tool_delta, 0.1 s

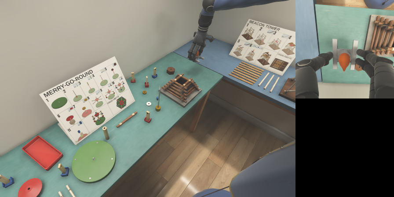R 343 628 1013, -1 100 -1, -69 -1 -72, 68, tips 0 -46 177, 15 44 178, -15 44 178. Base. Camera 783, 1 72 69, 100 -1 0

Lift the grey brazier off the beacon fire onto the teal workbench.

R488451503501500500485t500510499i500492499m500492499 B500500500
